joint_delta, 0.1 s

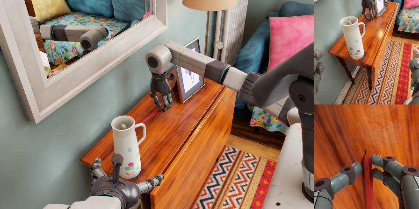R joints 76 51 -41 57 -122 99 10, 691 -507 60, -1 -4 -100, -97 26 0, 11, tips 0 -14 145, 12 13 146, -12 14 146. L joints 62 48 -36 130 -101 59 -98, 486 2 281, 36 -80 -48, -93 -35 -11, 126, tips 0 75 145, 12 -74 147, -12 -74 147. Torso joints 132. Camera 184 349 809, 42 -68 -60, -86 -50 -3

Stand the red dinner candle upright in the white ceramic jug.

R552513465562474558427489t500523489i500482492m500482492 L499500500500500500500500
